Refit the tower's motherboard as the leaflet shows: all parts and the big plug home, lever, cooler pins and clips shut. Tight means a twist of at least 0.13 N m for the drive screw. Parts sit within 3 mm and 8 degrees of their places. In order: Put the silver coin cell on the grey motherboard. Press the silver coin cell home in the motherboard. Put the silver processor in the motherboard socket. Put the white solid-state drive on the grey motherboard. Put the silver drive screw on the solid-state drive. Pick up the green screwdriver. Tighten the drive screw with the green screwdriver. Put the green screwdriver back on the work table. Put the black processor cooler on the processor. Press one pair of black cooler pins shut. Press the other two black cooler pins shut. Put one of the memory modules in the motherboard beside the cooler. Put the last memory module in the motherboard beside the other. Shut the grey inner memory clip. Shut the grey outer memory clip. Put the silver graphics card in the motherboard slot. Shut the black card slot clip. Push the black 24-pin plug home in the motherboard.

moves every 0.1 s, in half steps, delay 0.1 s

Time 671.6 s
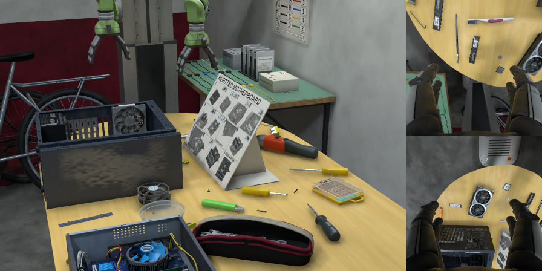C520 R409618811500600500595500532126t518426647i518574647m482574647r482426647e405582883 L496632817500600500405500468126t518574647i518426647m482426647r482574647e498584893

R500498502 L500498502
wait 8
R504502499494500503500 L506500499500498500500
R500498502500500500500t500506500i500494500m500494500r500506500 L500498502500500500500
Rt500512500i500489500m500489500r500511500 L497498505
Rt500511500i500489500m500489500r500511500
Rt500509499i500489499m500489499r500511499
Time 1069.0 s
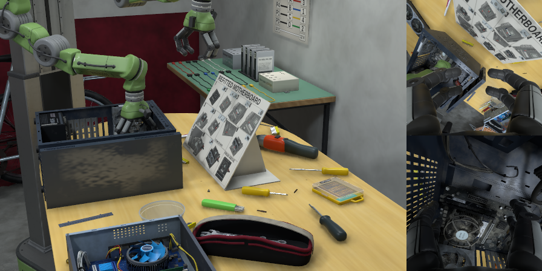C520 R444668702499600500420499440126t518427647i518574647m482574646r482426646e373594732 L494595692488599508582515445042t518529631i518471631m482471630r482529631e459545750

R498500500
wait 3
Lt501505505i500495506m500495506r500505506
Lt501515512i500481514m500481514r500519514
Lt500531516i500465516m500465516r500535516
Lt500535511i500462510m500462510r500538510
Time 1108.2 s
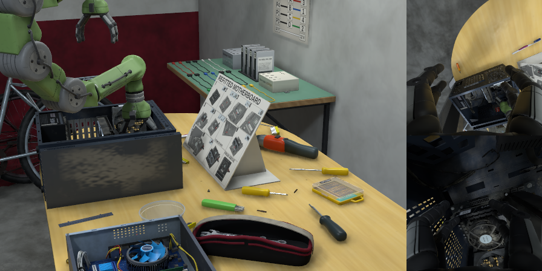C520 R446668700504600500400504502076t519445647i518536648m482541650r482459650e402606634 L404595784500600500599500485112t519564646i518436647m482436646r482564647e356551726

Ri500510498m500516498r500484498
Ri500507499m500513499r500485498
Rm500510499r500489498
Rm500507499
Rm500507499
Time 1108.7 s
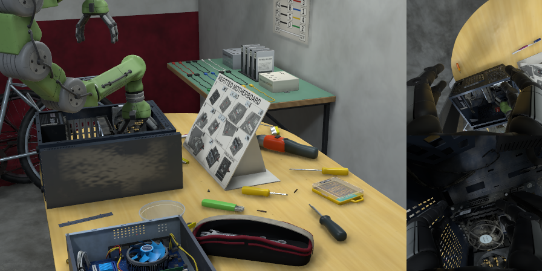C520 R446668700504600500400504502089t519442647i518547647m482561648r482438648e402606634 L404595784500600500599500485112t519564646i518436647m482436646r482564647e356551726

Rm500506499
R500500500m500505500
R502504500m500505500
R500508498m500505500
R500514498m500506499
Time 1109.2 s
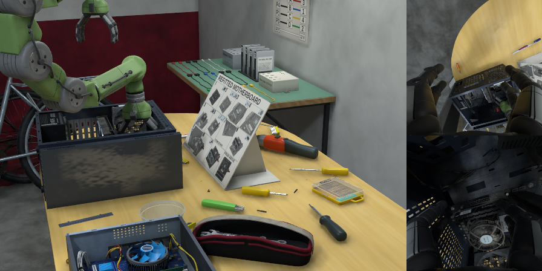C520 R446668700504600500400504502089t519442647i518548647m482570647r482436647e403606634 L404595784500600500599500485112t519564646i518436647m482436646r482564647e356551726

R498524498
R498530498m500503499
R497532496
R497532496
R499526496
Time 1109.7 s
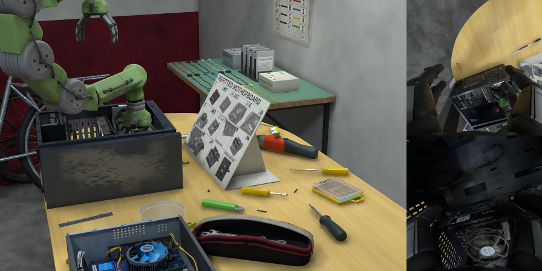C520 R446675700503600500400503502090t519442647i518548647m482576646r482436647e403607635 L404595784500600500599500485112t519564646i518436647m482436646r482564647e356551726

R498516498
hold
R500500498
R495498497
R491498495
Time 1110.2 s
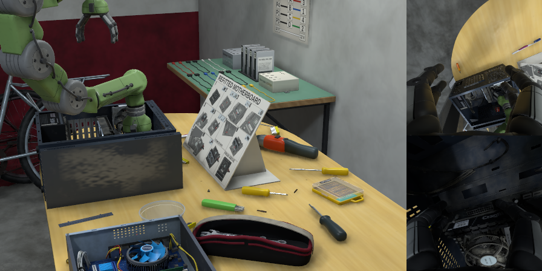C520 R446679700504600500400504502090t519442647i518548647m482576646r482436647e403607635 L404595784500600500599500485112t519564646i518436647m482436646r482564647e356551726

R489500496
R491500495m500501499
R493500495m500505497
Rm500508496
R495496497m500511495
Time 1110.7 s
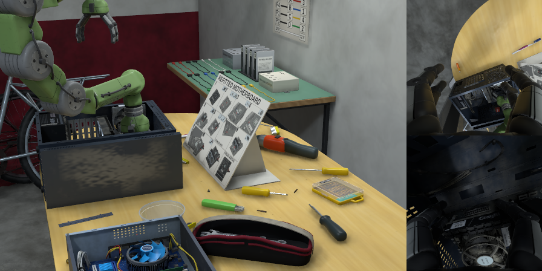C520 R444679699504600500400504503090t519442647i518548647m482572647r482436647e402608633 L404595784500600500599500485112t519564646i518436647m482436646r482564647e356551726

R496492499m500514494
R494490501m500515493
R492488503m500515493
hold
R492494501m500515493
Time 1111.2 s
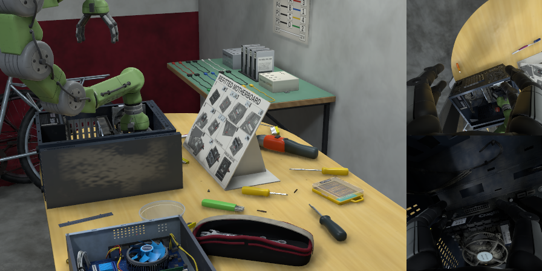C520 R444678700504600500400504503090t519442647i518547647m482573647r482436647e401608634 L404595784500600500599500485112t519564646i518436647m482436646r482564647e356551726

hold
R494496501
R502498502
R511496502
R510490500m500514493
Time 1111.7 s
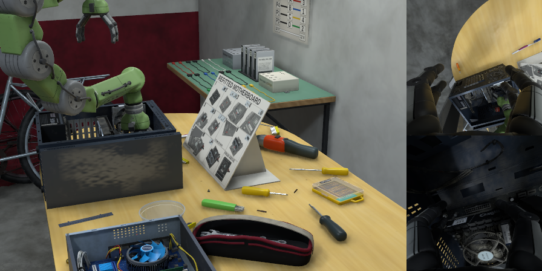C520 R445677700504600500400504502090t519442647i518547647m482576646r482436647e402608634 L404595784500600500599500485112t519564646i518436647m482436646r482564647e356551726

R504484497m500509495
R501472496m500503498
R499460496m500501499
R499458496
R498460498m500501499
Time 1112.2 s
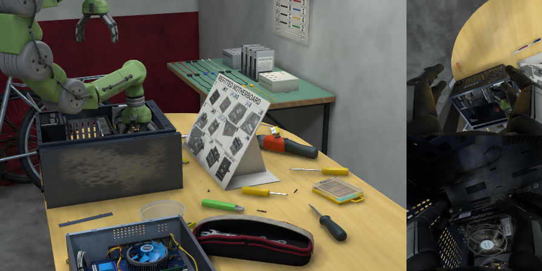C520 R446670700504600500400504503090t519442647i518548647m482581643r482436647e402607634 L404595784500600500599500485112t519564646i518436647m482436646r482564647e356551726

R498470498
R498480498
R498490498
R498496498
hold
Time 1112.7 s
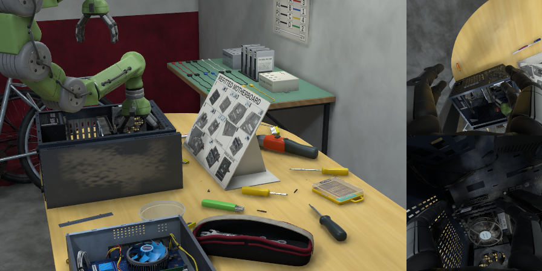C520 R446665700504600500400504503090t519442647i518548647m482580643r482436647e402605634 L404595784500600500599500485112t519564646i518436647m482436646r482564647e356551726

hold
R484488523t500502500i500495500m500487504r500504500
R470478548t500508500i500489500m500482504r500510500
R468468558t500508500i500488500m500483503r500511500
R470466552t500506500i500488500m500487501r500511500
R481478530t500504500i500488500m500489500r500511500
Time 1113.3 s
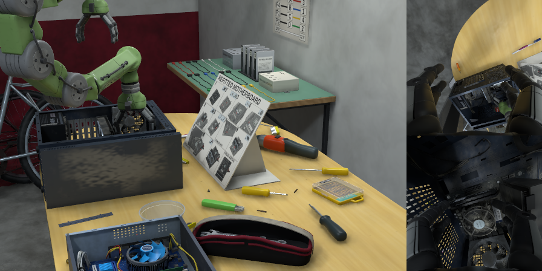C520 R441661708504600500400504503075t519448647i518539647m482564647r482444647e403603640 L404595784500600500599500485112t519564646i518436647m482436646r482564647e356551726

R493492507t500503500i500488500m500490500r500511500
Rt500505500i500495500m500490500r500511500
Rt500508500i500495500m500490500r500511500
Rt500509500i500496500m500489500r500512500
Rt500509500m500489500r500512500
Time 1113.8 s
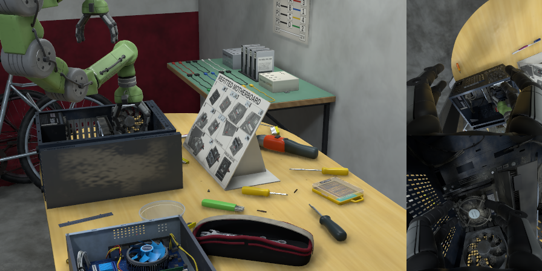C520 R439658712504600500400504502055t519455647i518526647m482549647r482460647e403601643 L404595784500600500599500485112t519564646i518436647m482436646r482564647e356551726

Rt500512500i500498500m500489500r500513500
Rt500512500m500488500r500506500
Rt500512500m500488500r500506500
R500498498t500506500m500487500
Rt500502499i500498499m500497499r500504499
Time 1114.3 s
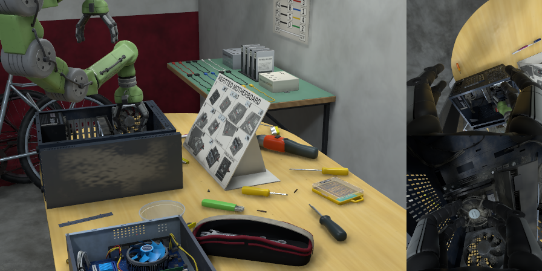C520 R439658713504600500400504502034t519473647i518523647m482532647r482474647e403601643 L404595784500600500599500485112t519564646i518436647m482436646r482564647e356551726

R497488496t500508497i500488496m500489496r500513496 L487510484500494498500t500495500i500504500m500506500r500495500
R491464495t500502500i500501500m500497500r500501500 L464536460498482498500t500489500i500510500m500511500r500490500
R487438494i500503501 L447558440496474499500t500488500i500511500m500513500r500488500
R487416494 L440562435496472499500i500511500m500513500r500488500
R493402497e504480510 L442562433494470499500t500495500i500511500m500513500r500488500e450556448
